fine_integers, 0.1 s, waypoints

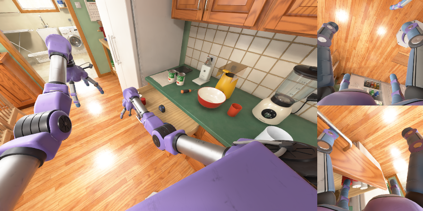R 805 -62 86, 37 6 -93, 83 43 36, 195, tips 0 -108 180, 110 0 179, 0 109 179, -109 0 179. L 779 202 374, -1 7 -100, -17 -98 -7, 195, tips 0 110 179, 110 0 179, 0 -110 179, -110 0 179. Camera 95 -32 791, 66 -28 -70, -39 -92 0
80500,-6242,8637,14917,24095,3643,19540,0,-10815,17954,10951,-1,17894,0,10948,17895,-10949,-1,17895,77870,20226,37372,-30587,2613,223,19540,0,10977,17882,10986,1,17877,-2,-10985,17878,-10986,0,17877

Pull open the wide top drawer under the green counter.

80500,-6240,10637,15003,24011,3643,19462,0,-10831,17953,10935,-1,17901,0,10935,17901,-10935,-1,17901,77791,20246,37352,-30589,2611,222,19540,0,10979,17881,10987,1,17877,-2,-10987,17877,-10987,0,17877
